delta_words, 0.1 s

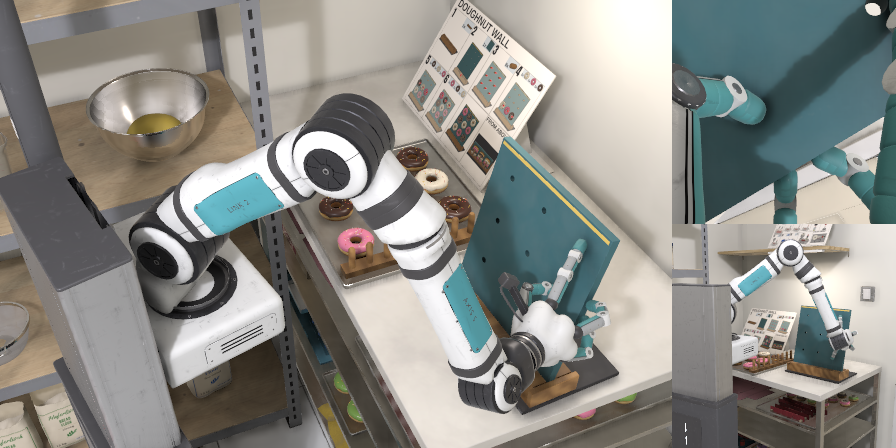R 351 941 868, 67 15 73, 71 14 -69, 43, tips 0 -33 136, 99 -35 139, 17 21 133, -15 23 132, -104 -35 137. Base. Camera 1146, -2 66 75, 100 3 0

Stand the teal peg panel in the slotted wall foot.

R left 1 down 2 away 1 tipaway 1 close 15t500527471i495505504m502487496r492486498l504502504 B500500500
